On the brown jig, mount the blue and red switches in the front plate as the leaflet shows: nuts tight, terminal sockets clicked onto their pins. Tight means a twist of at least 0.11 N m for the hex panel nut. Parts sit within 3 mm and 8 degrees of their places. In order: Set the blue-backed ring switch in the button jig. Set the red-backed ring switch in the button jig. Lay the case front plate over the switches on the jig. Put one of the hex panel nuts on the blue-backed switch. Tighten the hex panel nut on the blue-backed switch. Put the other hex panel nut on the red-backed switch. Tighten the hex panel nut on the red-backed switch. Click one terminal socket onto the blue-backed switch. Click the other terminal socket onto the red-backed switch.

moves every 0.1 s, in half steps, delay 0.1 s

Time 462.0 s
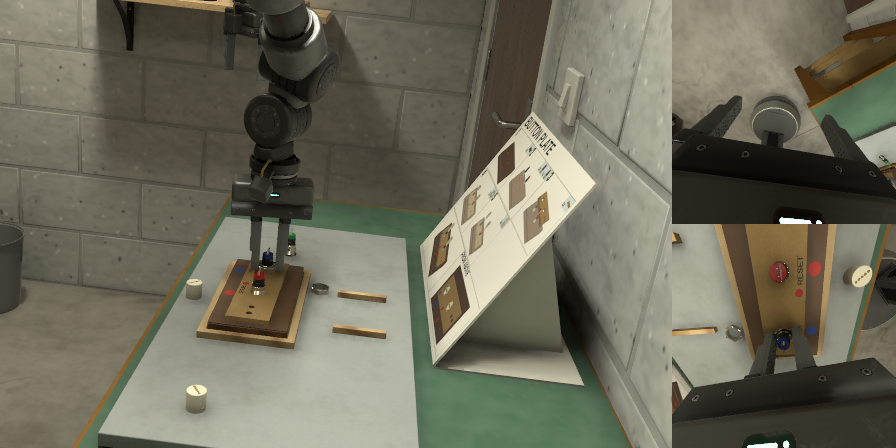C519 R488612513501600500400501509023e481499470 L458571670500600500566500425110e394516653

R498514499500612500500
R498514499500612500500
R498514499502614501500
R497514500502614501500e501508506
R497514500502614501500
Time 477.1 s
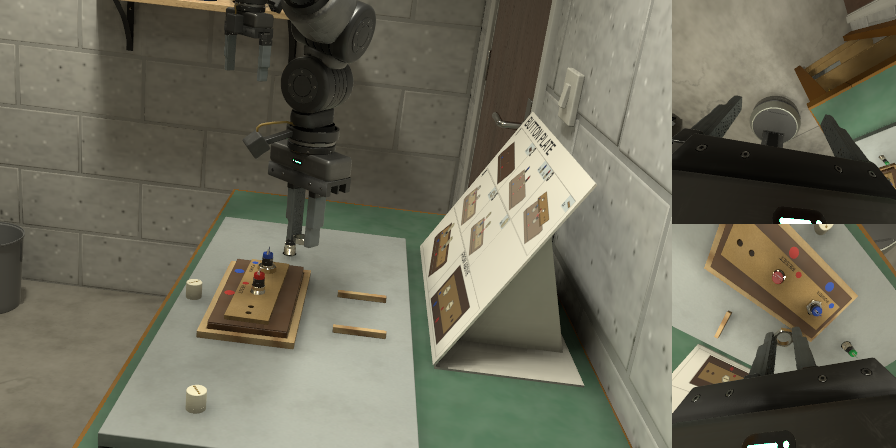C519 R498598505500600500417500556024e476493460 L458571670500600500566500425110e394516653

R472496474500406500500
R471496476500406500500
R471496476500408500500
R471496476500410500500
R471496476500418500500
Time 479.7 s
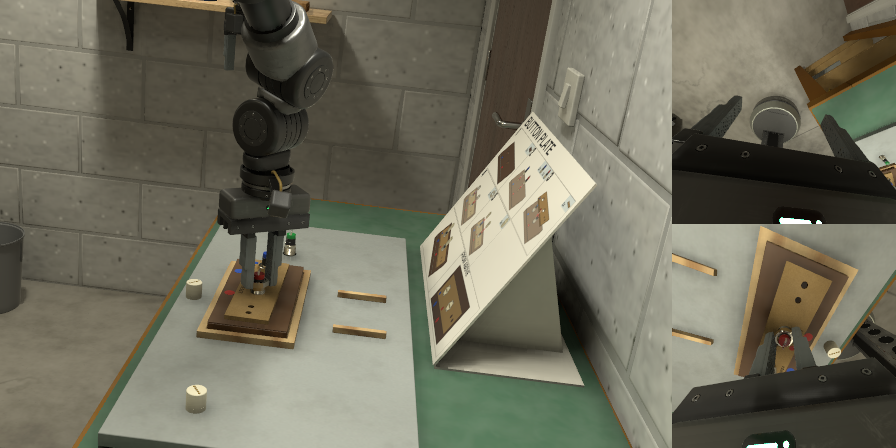C519 R486611495500600500413500451023e474494457 L458572670500600500566500425110e394516653

hold
R500506497
R500508497
hold
hold
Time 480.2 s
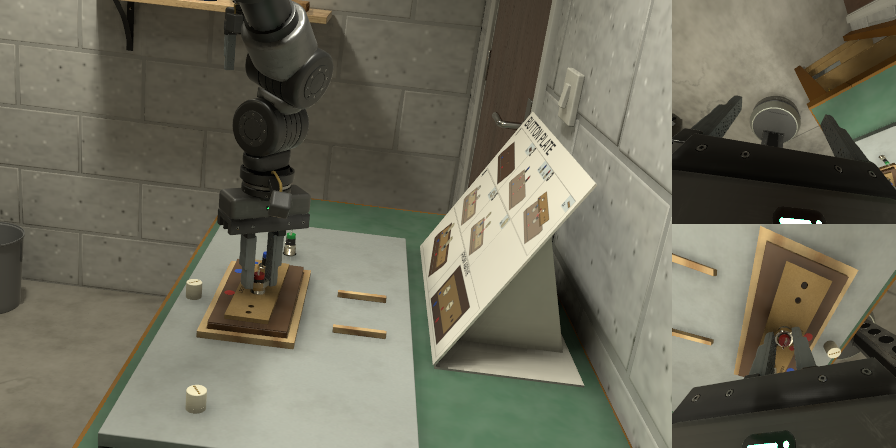C519 R486611495500600500413501451023e473494457 L458571670500600500566500425110e394516653

hold
R501506498
R501502498
R500502497
hold
R500506497
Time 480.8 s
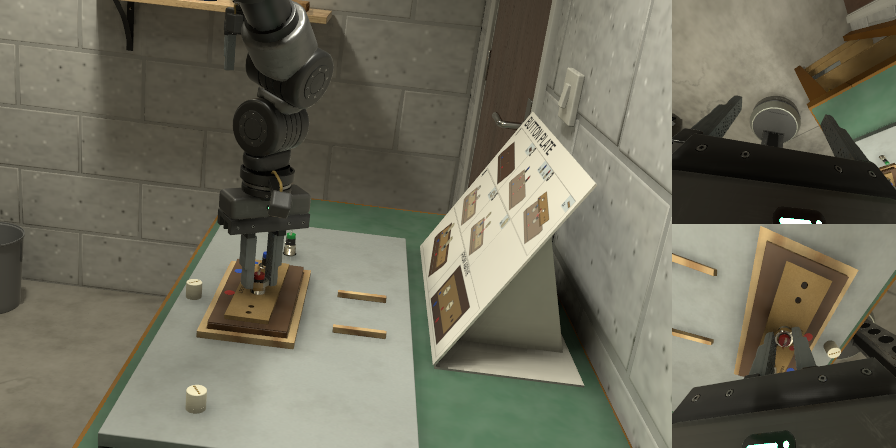C519 R486611495500600500413500451023e473494456 L458572670500600500566500425110e394516653

R500508497
hold
hold
R500508497499500502500
hold
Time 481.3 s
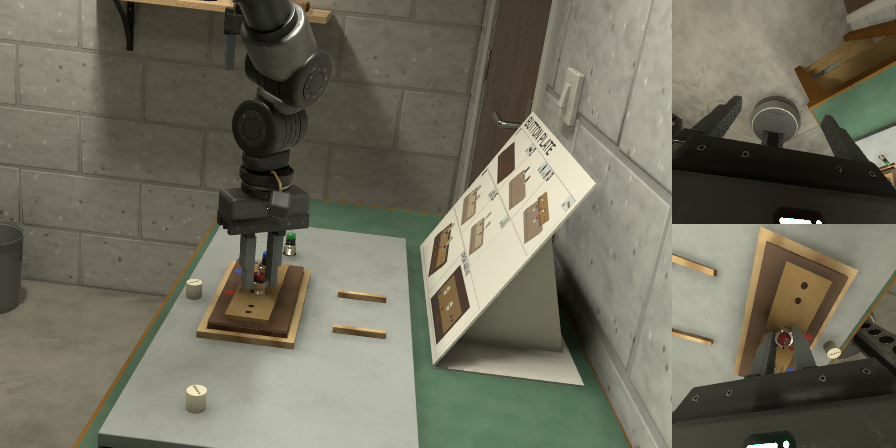C519 R486611495500600500413500451023e473494457 L458571670500600500566500425110e394516653

hold
hold
R500506497
R500502497
hold
R501502496
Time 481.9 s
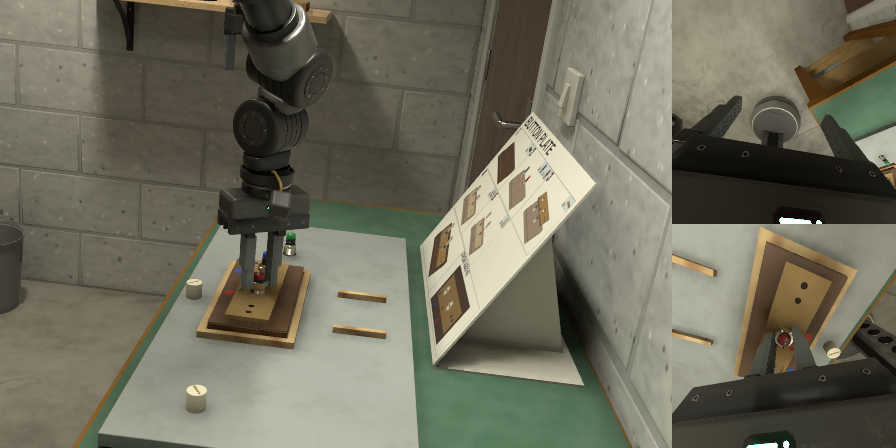C519 R486611495500600500413500451023e473494457 L458572670500600500566500425110e394516653

R501506496
R500508497
hold
hold
hold
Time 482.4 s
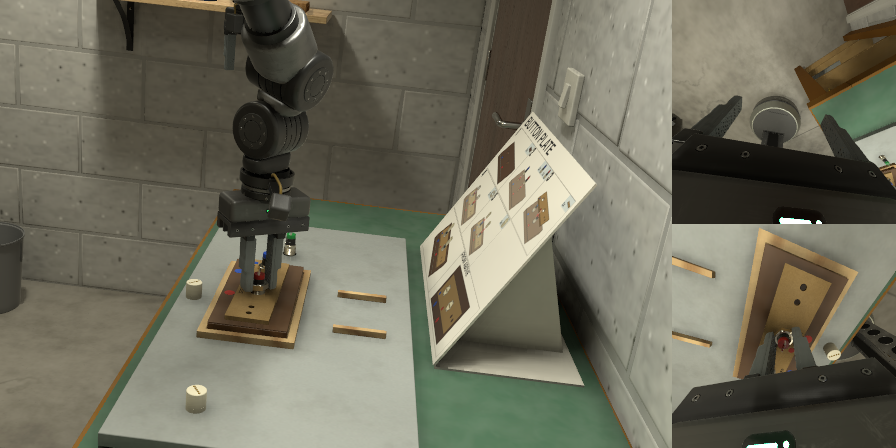C519 R486612494500600500413500451023e474494457 L458571670500600500566500425110e394516653

hold
hold
hold
hold
R500506500
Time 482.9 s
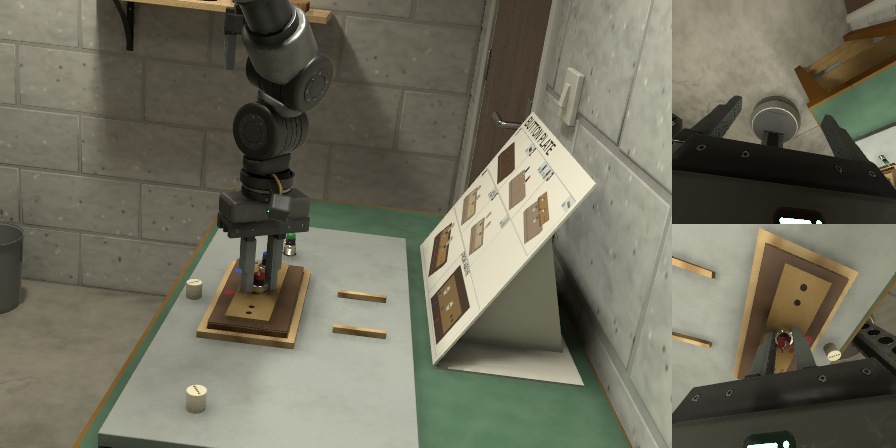C519 R486612494500600500413500451023e474494457 L458571670500600500566500425110e394516653

R498512499500506500500
R498510499500544500500
R498510499500586500500
R498510499500612500500
R498510499500620500500
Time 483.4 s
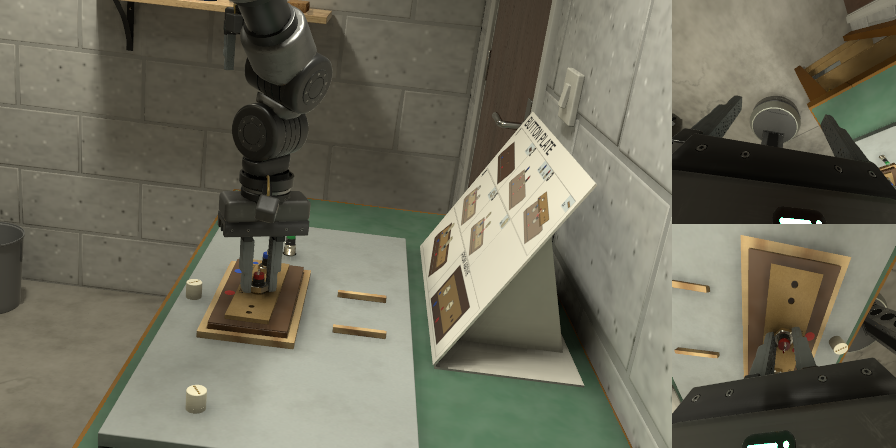C519 R486612494500600500401500485023e473495457 L458571670500600500566500425110e394516653

R500510497500620500500
R500510497499620502500
R500510497499620502500
R500510497499620502500
R500510497500620500500
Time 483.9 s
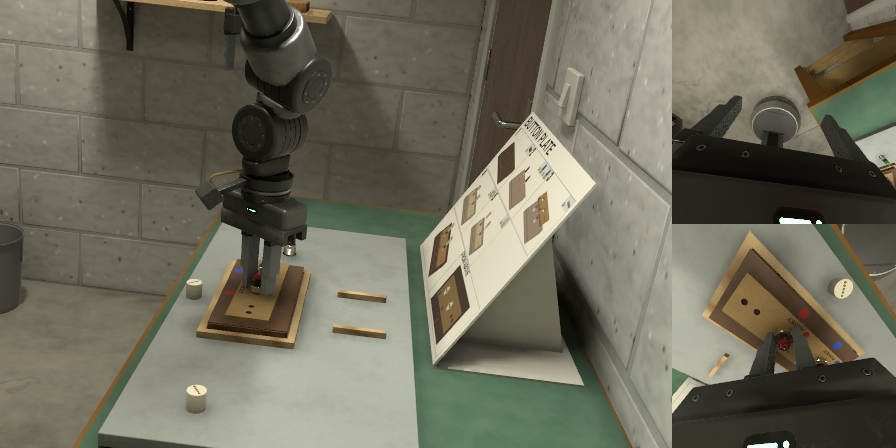C519 R486612494500600500435500576023e473495456 L458571670500600500566500425110e394516653

R500510497500620500500e505502507
R500510497499620502500
R500510497499620502500
R500510497499620502500
R500510497502620501500
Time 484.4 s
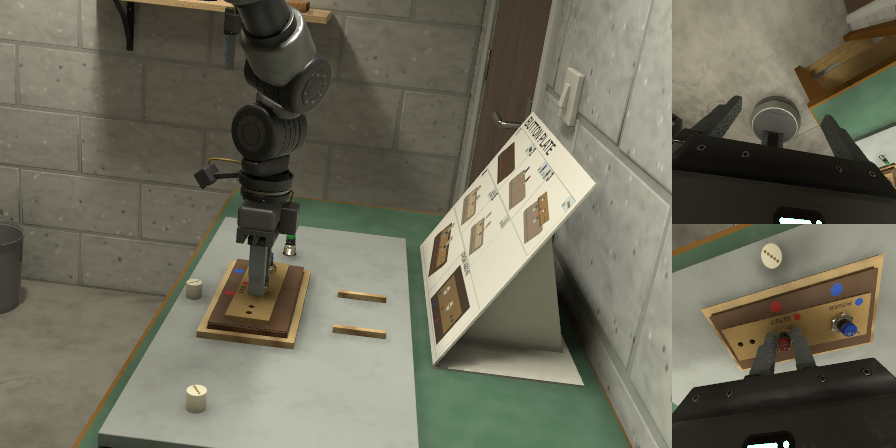C519 R486612495501600500529500596023e473495456 L458571670500600500566500425110e394516653

R500510497502620501500
R500510497500620503500
R498510499500620503500
R498510499500620503500
R498510499500620500500
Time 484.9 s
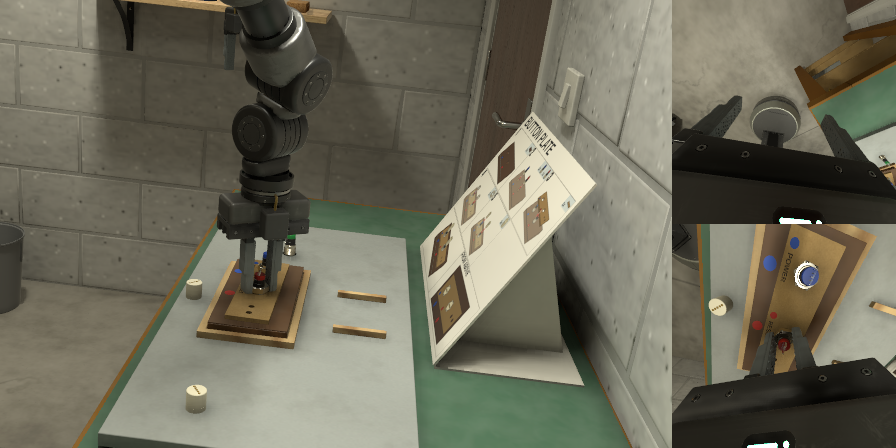C519 R486612494501600500596499526023e472496456 L458571670500600500566500425110e394516653

R498510499500620500500
R498510499502622501500
R498510499502620501500
R498510499502618501500e503504505
R498510499502620501500e503504505
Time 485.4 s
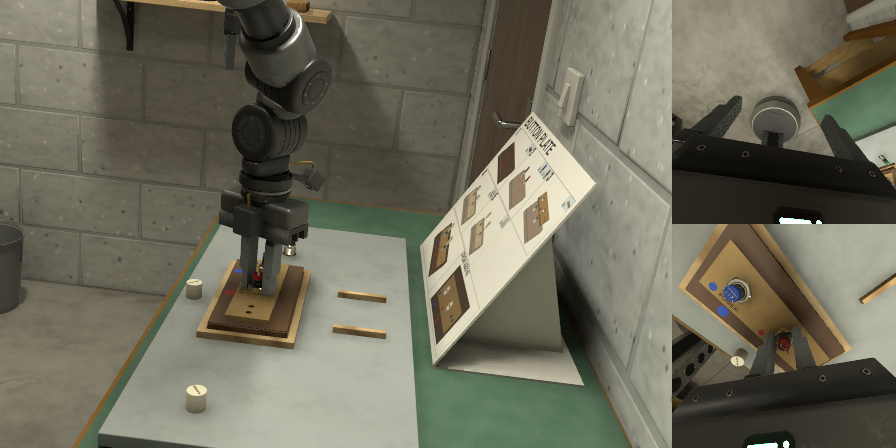C519 R486612494501600500574499432023e472496456 L458571670500600500566500425110e394516653

R498510499502620501500e503504505
R498510499500612500500
R498504499500576500500
R498498499500534500510
R498496499
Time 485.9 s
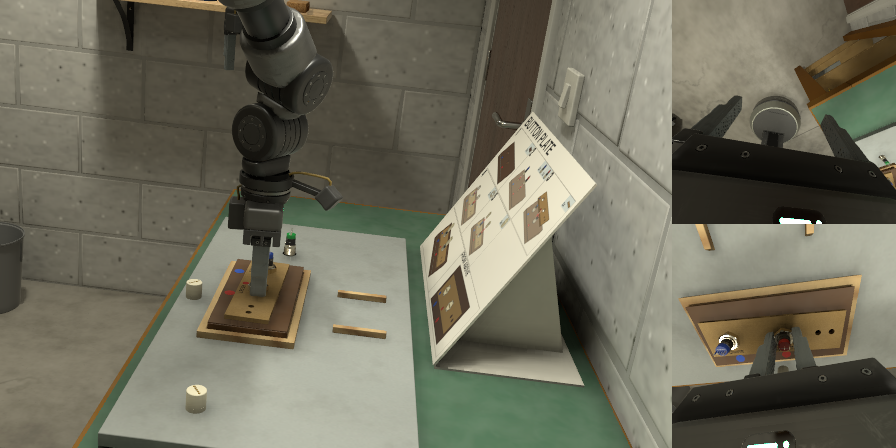C519 R486612494500600500500500400023e472496456 L458572670500600500566500425110e394516653

hold
hold
R500498500500492500500
R502500501500454500500
R502500501500414500500
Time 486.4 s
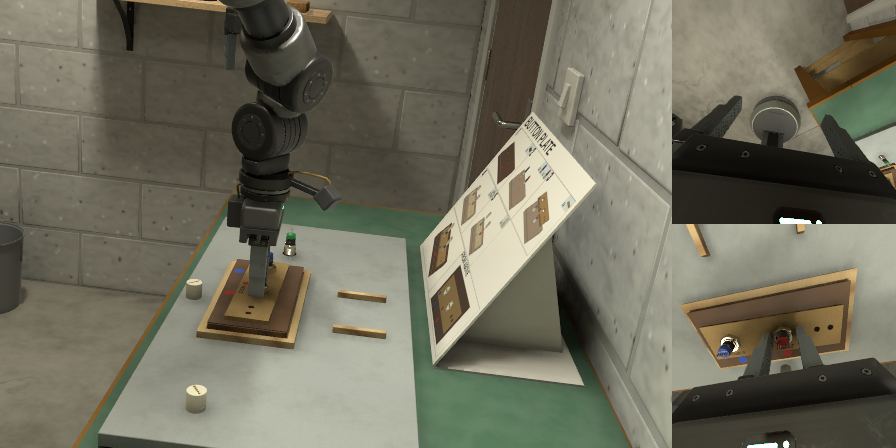C519 R486612494500600500503500400033e472496455 L458571670500600500566500425110e394516653

R500500500500388500500
R498500499500382500500
R498500499500380500500
R499500502500380500500
R500500500500380500500
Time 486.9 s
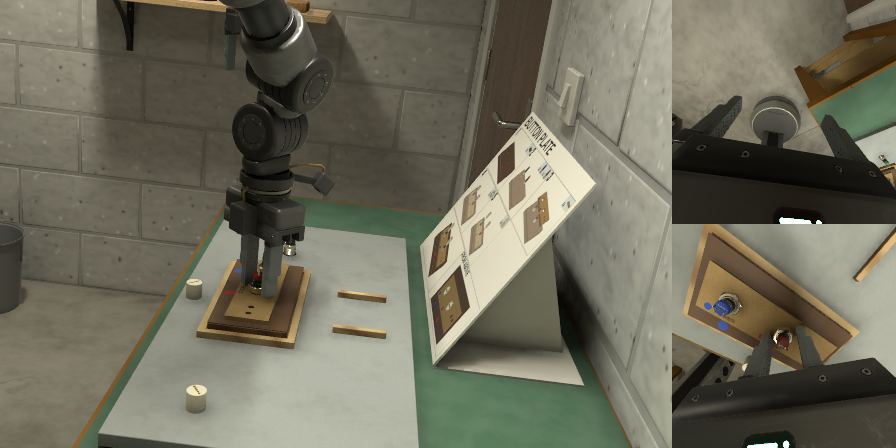C519 R486612494500600500582500443033e472496455 L458571670500600500566500425110e394516653

R500500500500380500500
R500500500500382500500
R500500500500382500500e505494504
R500500500500382500500
R500498500498380499500
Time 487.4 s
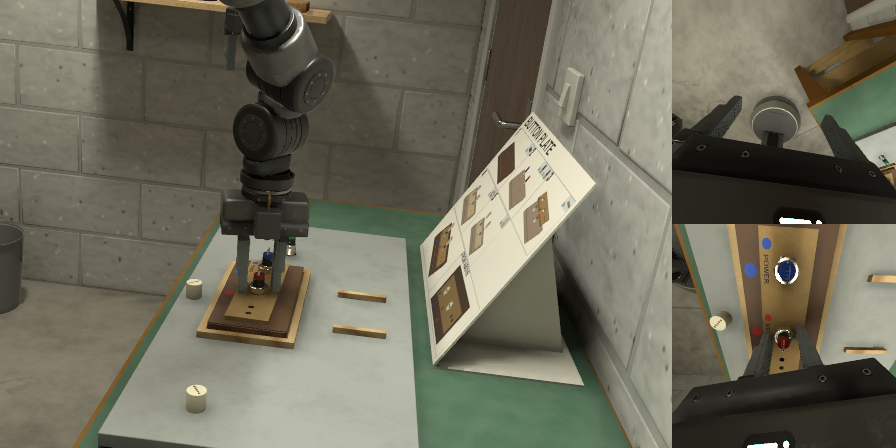C519 R486612494500600500592500539033e473495456 L458571670500600500566500425110e394516653

R497500500498380499500
R499500502500380500500
R500500500500382500500
R500500500500382500500
R498500499500382500500
